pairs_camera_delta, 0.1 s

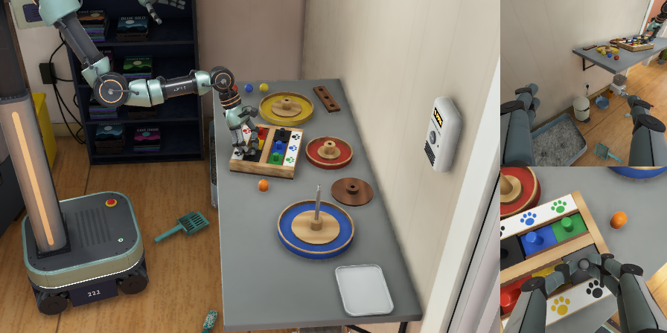R 5 -56 1901, 38 86 34, -55 51 -67, 14, tips 0 -17 146, 12 15 147, -12 13 147. L -318 -614 2468, 81 57 -16, -53 59 -61, 126, tips 0 75 145, 12 -74 147, -12 -74 147. Base. Camera 1213, 0 -78 -63

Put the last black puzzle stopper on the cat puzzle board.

R: position x=+1 y=+0 z=+0 grip=+7 thumb thumb_x=+0 thumb_y=-3 thumb_z=+0 index index_x=+0 index_y=+3 index_z=+0 middle middle_x=+0 middle_y=+4 middle_z=+0 | L: position x=+0 y=+0 z=+0 | base forward=+0 left=+0 turn_left=+0.0
